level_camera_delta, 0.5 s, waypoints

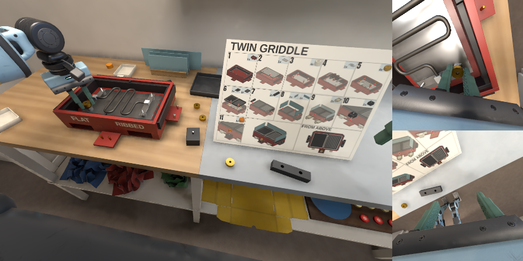R 393 237 162, 0 100 1, 91 0 -41, 80. L -377 355 420, 0 100 -1, -73 -1 -68, 23. Base. Head 10 50. Camera 432, 0 77 64, 100 0 0

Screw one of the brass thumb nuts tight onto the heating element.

R500500500 L499500502501627499495 B500500500
